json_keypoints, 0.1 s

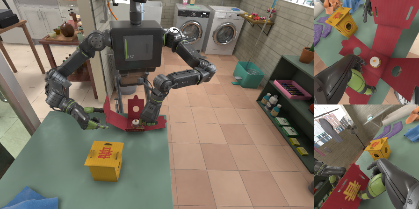R 458 -218 92, -6 92 -39, 100 3 -8, 51, tips 15 2 124, 15 92 125, 6 43 74, -10 40 66, -21 39 60. L 446 -32 28, -33 7 -94, -68 67 29, 52, tips 15 -1 125, 15 -92 125, 6 -44 75, -10 -40 66, -21 -39 60. Base. Camera 1010 -165 619, -73 24 -64, 26 96 6
{"right": {"points": [465.8, -328.1, 139.1, 423.0, -219.1, 95.0, 493.8, -216.9, 88.9], "thumb": [15.1, 1.7, 124.3], "index": [14.8, 92.1, 125.1], "middle": [6.1, 43.4, 74.2], "ring": [-9.8, 40.2, 66.3], "little": [-21.4, 39.1, 59.9]}, "left": {"points": [485.2, -40.3, 141.3, 421.1, -7.9, 38.7, 470.1, -56.3, 18.0], "thumb": [15.1, -1.0, 124.6], "index": [15.2, -92.3, 125.4], "middle": [6.1, -43.5, 74.7], "ring": [-9.8, -40.1, 66.5], "little": [-21.3, -39.4, 60.0]}, "base": [0.0, 0.0, 0.000]}

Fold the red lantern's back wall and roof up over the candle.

{"right": {"points": [464.8, -320.6, 146.5, 424.7, -210.4, 102.8, 495.0, -212.1, 92.0], "thumb": [15.1, 1.9, 124.3], "index": [14.7, 92.3, 125.1], "middle": [6.1, 43.4, 74.3], "ring": [-9.9, 40.3, 66.4], "little": [-21.1, 39.1, 59.1]}, "left": {"points": [484.9, -40.6, 136.6, 419.5, -6.9, 35.2, 468.3, -55.3, 13.3], "thumb": [15.4, -1.0, 124.5], "index": [15.3, -93.1, 125.4], "middle": [6.2, -43.5, 74.8], "ring": [-9.9, -40.6, 66.2], "little": [-21.0, -39.5, 60.0]}, "base": [0.1, 0.0, 0.000]}
